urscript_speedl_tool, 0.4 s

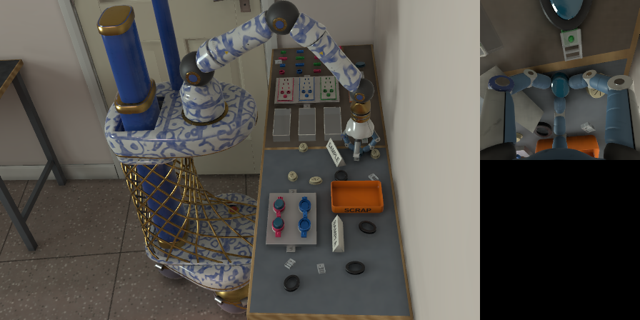R 258 1273 1408, 0 100 0, 69 0 -73, 30, tips 0 -23 133, 20 11 133, -20 11 133. Base. Camera 2035, -7 67 74, 99 11 0

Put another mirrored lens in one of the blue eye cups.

speedl(in_tool([0.000, 0.000, 0.000, 0.00, 0.00, 0.00]), a=5)
rq_move(229)
set_thumb([0.000, 0.009, -0.008])
set_index([-0.020, -0.009, -0.013])
set_middle([0.016, -0.007, -0.013])
set_base([0.000, 0.000, 0.000])
